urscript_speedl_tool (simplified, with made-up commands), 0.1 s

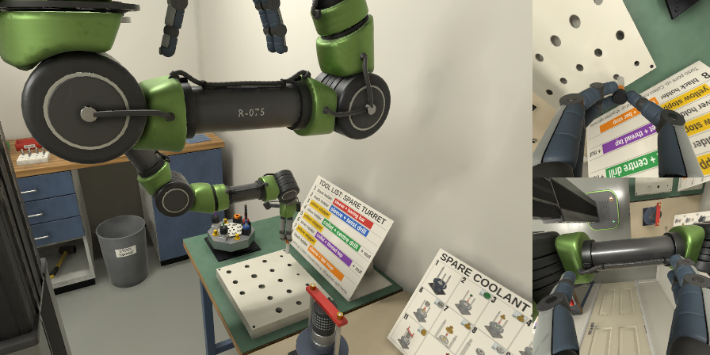R -52 23 495, 0 100 0, 90 0 44, 126, tips 0 -75 146, 12 74 147, -12 74 147. L 76 687 1092, 0 100 0, 23 0 97, 12, tips 0 15 145, 12 -13 147, -12 -15 147. Base. Camera 1639, 0 39 92, 100 0 0

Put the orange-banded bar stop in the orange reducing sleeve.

right: speedl(in_tool([0.000, 0.000, 0.000, 0.00, 0.00, 0.00]), a=5)
right: rq_move(0)
right: set_thumb([0.000, 0.000, 0.000])
right: set_index([0.000, 0.000, 0.000])
right: set_middle([0.000, 0.000, 0.000])
left: speedl(in_tool([0.136, 0.097, -0.143, 0.05, 0.02, 0.00]), a=5)
left: rq_move(255)
left: set_thumb([0.000, 0.000, 0.000])
left: set_index([0.000, 0.000, 0.000])
left: set_middle([0.000, 0.000, 0.000])
set_base([0.000, 0.000, 0.00])
